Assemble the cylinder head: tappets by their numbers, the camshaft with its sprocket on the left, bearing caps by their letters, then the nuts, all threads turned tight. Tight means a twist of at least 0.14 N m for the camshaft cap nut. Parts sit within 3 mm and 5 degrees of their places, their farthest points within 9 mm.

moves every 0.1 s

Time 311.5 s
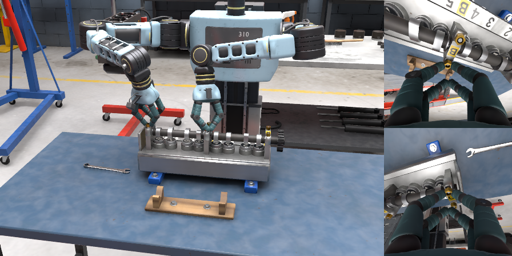C524 R465630558513596526409501542008t518489630i519513630m481507628r481495628e414571606 L511630542506596471598500518008t518512631i519488631m481495628r481507628e581564540

Rt500499500i500499500m500501500r500501500 L505500502499473500500t500501500i500501500m500499500r500499500
Rt500498500i500502500m500502500r500498500 L506499504500454500500t500502500i500498500m500498500r500502500
Rt500496500i500504500m500504500r500496500 L507498505500440500500t500504500i500496500m500496500r500504500
Rt500496500i500505500m500504500r500495500 L507498507500430500500t500506500i500494500m500493501r500507501
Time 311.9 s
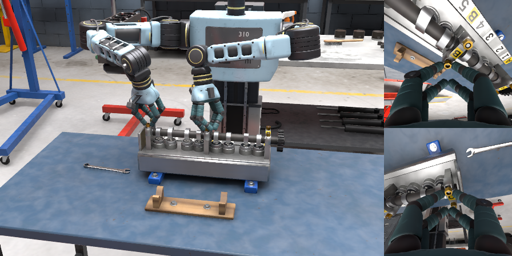C524 R465630558513596526409501542013t518487631i519516631m481509629r481493629e414571606 L513630542516596475584500555013t518514631i519485631m481492629r481509629e578565541

R501499501500497500500 L506499508500426500500i500494500m500491502r500508502
R499499501500487500500t500497500i500501500m500505501r500494501 L505499509500425500500i500498500m500492502r500507502
R498499502500473500500m500505501r500493501 L503499509500424500500t500501500
R496499502500455500500t500498500m500505502r500493502 L502499510500424500500m500496501r500503501
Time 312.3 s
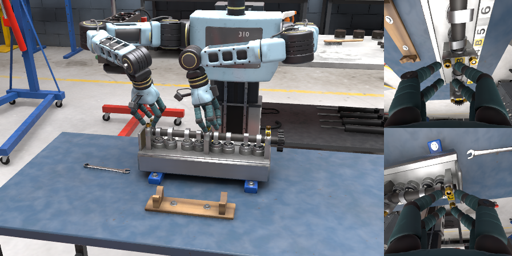C524 R464630558510596528405501532020t518483631i519519631m481514629r481487629e414571605 L514630545529596495518500598022t518519631i519481631m481484630r481516631e574568541

R494498502500440501500 L500499509500424499500
R493498500500431501500m500503501r500497501 L498500509500424499500
R492498499500426501500e506495487 L496500508500424499500r500501500
R493498497500425500500e506495490 L495499507500424500500e520503494
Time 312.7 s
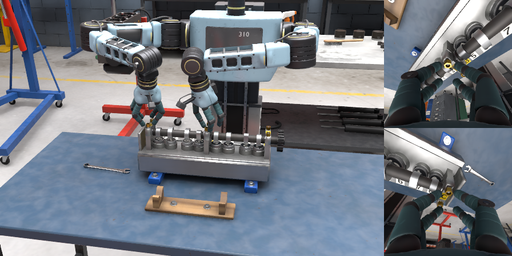C524 R462630558493596528403500474021t518482631i519518631m481517631r481483631e416571600 L514630548525595516448500586022t518519631i519481631m481482631r481518631e577571540

R494499496500424500500e502495496 L494499506500424500500e525499495
R496499495501424500500e500496501 L494499504500424500500
R497499493500424501500 L493499502500424500500
R498499492500424501500 L493499500501424500500
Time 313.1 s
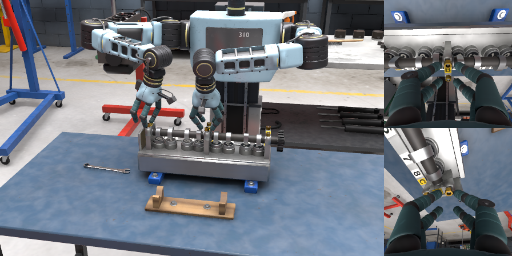C524 R459630556473596511463500407021t518482631i519518631m481518631r481482631e417569600 L511630550503596529400500510022t518519631i519481631m481482631r481518631e585570539

R500499492500424501500 L493499499501424500500
R502499492500424500500 L493499497501424500500
R504499493500424500500e490501529 L494499496501424500500
R505499494500424501500 L495499494500424501500
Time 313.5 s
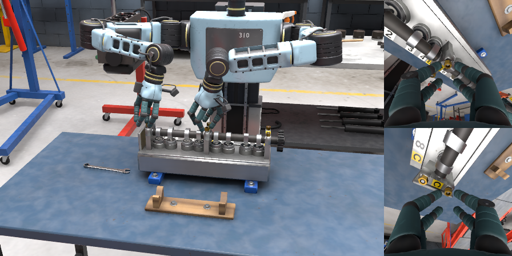C524 R459630553473596490533500406021t518482631i519518631m481518631r481482631e414571607 L508630549483596524419500442022t518519631i519481631m481482631r481518631e594567538

R507499494500424501500 L497499494500424501500
R508499496500424501500 L499499494501424501500
R509499497500424500500 L501499493501424501500
R509499499499424500500 L502500493501424501500
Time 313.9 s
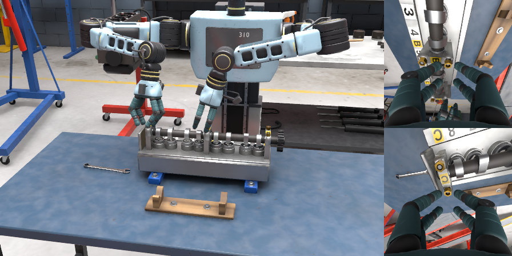C524 R462630551491596473595500470021t518482631i519518631m481518631r481482631e411572618 L506630546471596500498500400022t518519631i519481631m481482631r481518631e597559540

R510499501499424500500 L503501493500426500500e479473508
R509499502499424500500 L504501494500435500500e477479507
R509499504499424500500 L504500495500448501500e480484506
R508499506499423500500 L504500497500466501500
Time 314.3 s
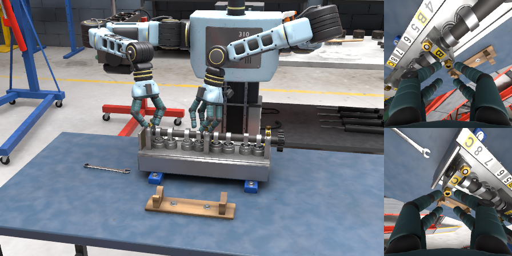C524 R465630551514596475587500550021t518482631i519518631m481518631r481482631e410574625 L507630543478596481565500424022t518519631i519481631m481482631r481518631e590552542

R508500507499423500500
R506500508499423500500
R505501509500425499500
R503500508500435499500e503496478
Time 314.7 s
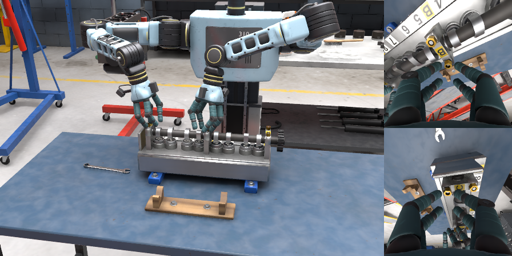C524 R467630553527596491532500595021t518482631i519518631m481518631r481482631e411574622 L508630543480595477576500435022t518519631i519481631m481482631r481518631e589551543

R502500507500448499500e503495480
R501499505499467500500
hold
hold
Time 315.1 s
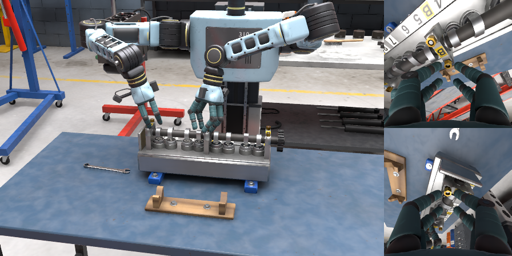C524 R467630555529595506478500598021t518482631i519518631m481518631r481482631e411572617 L508631543481595477576500435022t518519631i519481631m481482631r481518631e589551543

R501499501500498500500
hold
hold
hold
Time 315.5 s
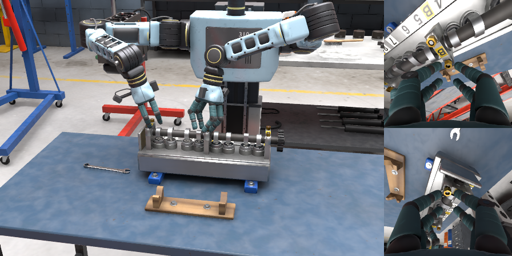C524 R467630555529595507475500597021t518482631i519518631m481518631r481482631e411572617 L507630543481595477576500435022t518519631i519481631m481482631r481518631e589551543

hold
R501500500500504500500t500504500i500496500m500496500r500504500 Lt500495500i500505500m500505500r500495500
R501500500500508500500
R501500499500519500500t500504500i500496500m500496500r500504500 Lt500494500i500505500r500495500
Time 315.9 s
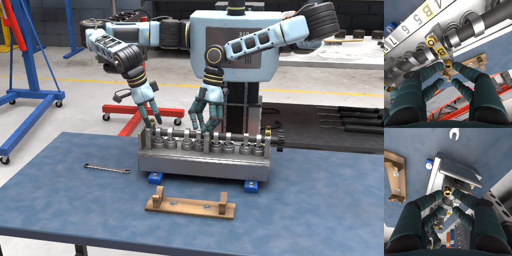C524 R467630555529595506478500598016t518484631i519516631m481516631r481484631e411572617 L508630543481595477576500435015t518516631i519484631m481485631r481515631e589551543

R501499497500530501500t500504500i500496500m500496500r500504500 Lt500499500i500501500m500501500r500499500
R501499496500546501500t500502500i500497499m500497499r500503499 Lt500496498i500506498m500506498r500494498
R500499494500560500500t500505498i500492497m500492497r500508497 Lt500493497i500511496m500511496r500490496
R499500494500569500500t500507497i500488495m500489495r500511495 L501500501500503500500t500491497i500514495m500513495r500487495
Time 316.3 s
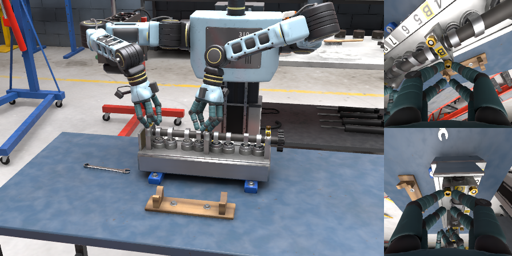C524 R467630553528596492529500596010t518487631i519513630m481510629r481490629e411573621 L508631543481595477576500435009t518512630i519487631m481492629r481508629e589551543

R497500494500573500500 L500500502500508500500t500492497
R496499495500575500500t500508497i500488495m500493497r500507497 L500500503500519500500t500492497
R494499495499575500500i500489496 L499499504500530500500
R493499497499575500500e501496491 L498499506500546500500
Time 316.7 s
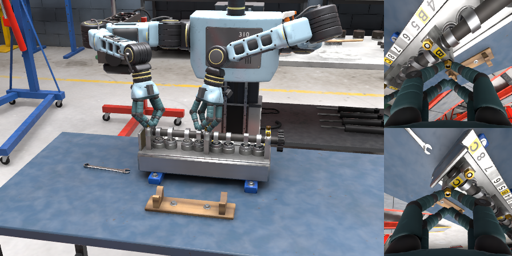C524 R465630551515596476584500554009t518487630i519512630m481506628r481494628e410574625 L507631543478596481565500424008t518512630i519488631m481494628r481506628e591552542

R493499499499575500500e502494483 L498499507500560500500
R493499501499576500500e504492473 L499499509500569501500
R493499502499576500500e504492468 L501500509500573501500
R493499504499576500500e507492463 L502499510499575501500
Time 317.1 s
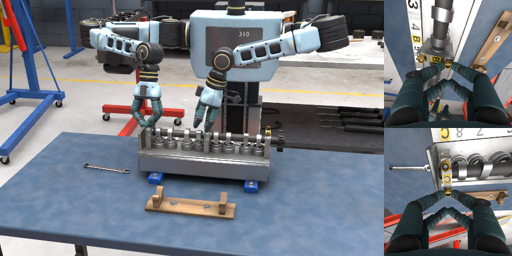C524 R461630551490596473594501467009t518488630i519512630m481506628r481494628e411573619 L506631546471596503493501400008t518512630i519488631m481494628r481506628e596558540

R494498505499576500500e509493461 L504500509499576501500
R495499507500576500500e510494462 L505499509500576501500
R496499508500576500500e512493464 L507499508500576501500
R498499509500575500500 L508499506500576501500
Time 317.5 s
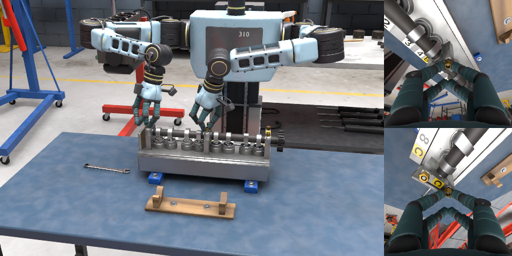C524 R459630553474596489540500408009t518488630i519513631m481506628r481494628e414570607 L508631549482596523422501437008t518512630i519488631m481494628r481506628e594566538

R500499509500575501500 L509500505500576501500
R501499510500575501500 L510500503500575501500
R503499509500576501500 L510499502500575500500
R505499509500576501500e505501489 L510499500500575500500
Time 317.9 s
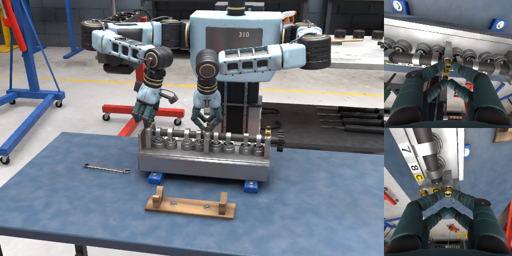C524 R459630556474596512460501408009t518488630i519513631m481506628r481494628e416570600 L511631550504596529401500514008t518512631i519488631m481494628r481506628e586570538

R506499508500575501500e502501495 L509499498500576500500
R508499507500575500500e499500502 L508499496500576500500
R509499505500575500500 L507500495500575500500
R509499504500575500500 L506500494500575500500
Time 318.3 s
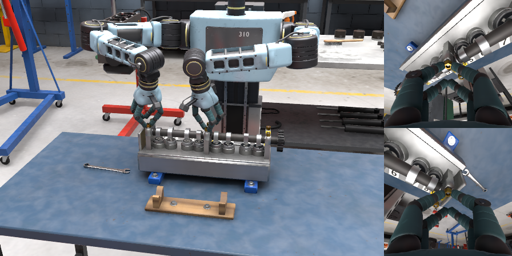C524 R461630558491596528406501466009t518488630i519513631m481506628r481494628e417570600 L513631548524595517443500582008t518512630i519488631m481494628r481506628e577570540

R509499502500573501500 L505499493500575500500
R509499501500564501500 L503499492500575500500
R507499500500551500500 L501499492500575500500
R505499500500533500500 L499499493500575500500
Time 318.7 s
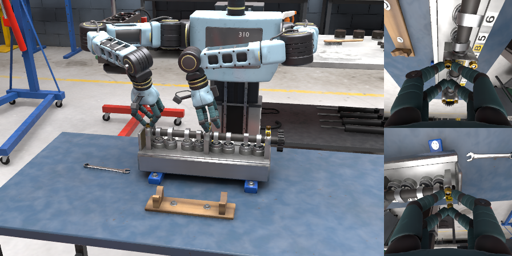C524 R464630558508596528404500527009t518488630i519513631m481506628r481494628e415572604 L514631545530595497510500599008t518512631i519488631m481494628r481506628e574569541

L498499493500576500500
L496499494500576500500e512488498
L495499495500573500500
L495499497500564500500
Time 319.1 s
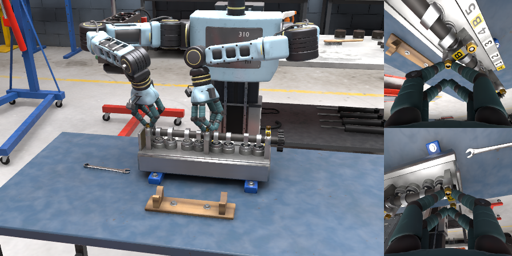C524 R465630558513596527409500542009t518488630i519513631m481506628r481494628e414572606 L512631542516596475585500553008t518512631i519488631m481494628r481506628e577565541

L496499498500551500500
Rt500506497i500488494 L498499500500533500500
hold
L500499501
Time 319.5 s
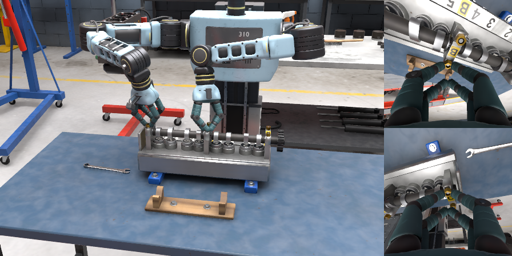C524 R464631558513596527409500541009t518488630i519512630m481506628r481494628e414572606 L511631542506595471598500519008t518512630i519488631m481494628r481506628e581564540

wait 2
R501498501
Rt500505499i500491497m500496499r500504499 L502499501500498500500t500494498i500509496m500504498r500496498
Rt500502500i500497499m500499500r500501500 L503499501500487500500t500498499i500503498m500501499r500499499
Rt500499500i500501500m500501500r500499500 L504499502500473500500t500501500i500499500m500499500r500501500
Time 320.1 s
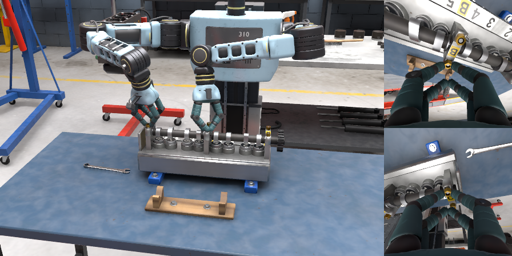C524 R464630558513595527409500541009t518487630i519512630m481507628r481494628e414572606 L511631542506596471598500519008t518512631i519488631m481494628r481506628e581564540

Rt500497500i500503500m500503500r500497500 L506498503500455500500t500503500i500497500m500497500r500503500
Ri500503500m500503500r500497500 L507498505500440500500t500505500i500496500m500495500r500505500
L507498507500430500500
R501500501500498500500t500499500i500502500m500505501r500495501 L506499508500426500500t500502500i500497500m500496501r500504501
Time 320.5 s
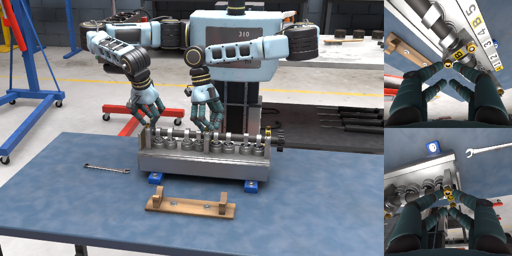C524 R464630558512596527409500541015t518484631i519516630m481510628r481491628e414572606 L513630543521596479571500570017t518517631i519484631m481489628r481510628e576566541

R500500501500488500500t500498500i500502500m500506502r500493502 L505499509499425500500t500501500m500495501r500505501
R498499502500474500500m500507502r500493502 L504499509499424499500m500495502r500506502
R496498501500455500500i500502501r500494502e506495485 L502499509500424499500t500501500m500495502
R495497501500440500500t500499500m500504501e507494483 L500500509500424500500r500504501
